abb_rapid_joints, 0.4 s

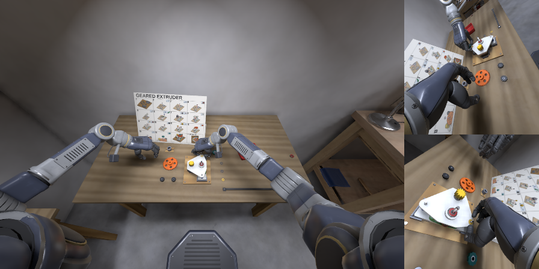R joints 16 45 -63 56 71 -60 -58, 527 2 50, 0 0 -100, 16 99 0, 11, tips 17 28 106, 17 66 108, 7 44 74, -10 40 66, -22 39 60. L joints 67 68 -98 80 103 -59 -66, 477 260 128, 0 0 -100, -35 94 0, 37, tips 15 -21 124, 24 -72 125, 7 -73 126, -10 -40 66, -21 -39 59. Torso joints 717. Base. Head 0 50. Camera 111 1 734, 64 0 -77, 0 -100 0
T_ROB_R: MoveAbsJ [16.0,45.1,-62.8,56.4,70.5,-60.2,-58.5], vmax, fine, tool0;
T_ROB_R: g_MoveTo 11.5;
T_ROB_R: Set_thumb [17.3,28.1,106.4];
T_ROB_R: Set_index [17.4,65.5,107.7];
T_ROB_R: Set_middle [6.6,43.6,74.0];
T_ROB_R: Set_ring [-10.2,40.2,66.0];
T_ROB_R: Set_little [-21.7,39.1,59.6];
T_ROB_L: MoveAbsJ [67.2,67.5,-97.8,80.3,102.8,-59.4,-65.5], vmax, fine, tool0;
T_ROB_L: g_MoveTo 36.7;
T_ROB_L: Set_thumb [15.0,-21.1,124.1];
T_ROB_L: Set_index [23.6,-72.4,125.1];
T_ROB_L: Set_middle [6.6,-73.1,125.8];
T_ROB_L: Set_ring [-9.5,-39.9,65.9];
T_ROB_L: Set_little [-21.0,-39.5,59.2];
Set_torso [716.8];
Set_base [0.0,0.0,0.0];
Set_head [0.0,50.0];

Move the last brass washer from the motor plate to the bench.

T_ROB_R: MoveAbsJ [15.8,45.0,-62.7,55.9,70.6,-59.9,-58.9], vmax, fine, tool0;
T_ROB_R: g_MoveTo 6.7;
T_ROB_R: Set_thumb [17.3,33.1,106.4];
T_ROB_R: Set_index [17.5,61.3,107.4];
T_ROB_R: Set_middle [6.6,43.6,74.2];
T_ROB_R: Set_ring [-10.2,40.3,66.0];
T_ROB_R: Set_little [-21.5,39.1,59.7];
T_ROB_L: MoveAbsJ [67.1,67.5,-97.8,80.3,102.9,-59.4,-65.5], vmax, fine, tool0;
T_ROB_L: g_MoveTo 36.8;
T_ROB_L: Set_thumb [14.7,-21.4,124.1];
T_ROB_L: Set_index [23.6,-71.9,125.0];
T_ROB_L: Set_middle [6.6,-73.0,125.8];
T_ROB_L: Set_ring [-9.6,-40.1,65.4];
T_ROB_L: Set_little [-20.7,-39.4,59.2];
Set_base [-0.1,-0.2,0.0];
